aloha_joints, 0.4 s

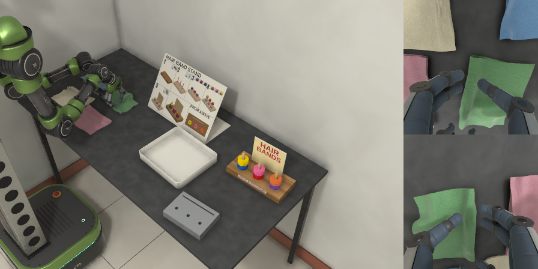R joints -21 6 100 -14 -69 -158, 536 -73 836, -2 0 -100, -100 0 2, 27, tips 0 -22 145, 12 21 146, -12 22 146. L joints -24 8 96 -16 -69 -155, 544 48 836, -2 0 -100, 100 0 -2, 21, tips 0 19 144, 12 -19 146, -12 -20 146. Torso joints 635. Base. Camera -388 -1565 2214, 52 50 -69, 69 -73 0
[-0.411, 0.147, 1.679, -0.274, -1.203, -2.714, 0.17, 0.000, 0.019, 0.144, 0.012, -0.019, 0.146, -0.012, -0.020, 0.146, -0.366, 0.100, 1.737, -0.246, -1.199, -2.760, 0.21, 0.000, -0.022, 0.145, 0.012, 0.021, 0.146, -0.012, 0.022, 0.146, 0.635, 0.000, 0.000, 0.000]

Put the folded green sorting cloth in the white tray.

[-0.413, 0.142, 1.686, -0.274, -1.207, -2.712, 0.21, 0.000, 0.022, 0.146, 0.012, -0.021, 0.146, -0.012, -0.021, 0.147, -0.367, 0.092, 1.746, -0.241, -1.199, -2.768, 0.22, 0.000, -0.023, 0.146, 0.012, 0.022, 0.147, -0.012, 0.022, 0.146, 0.635, 0.000, 0.000, 0.000]
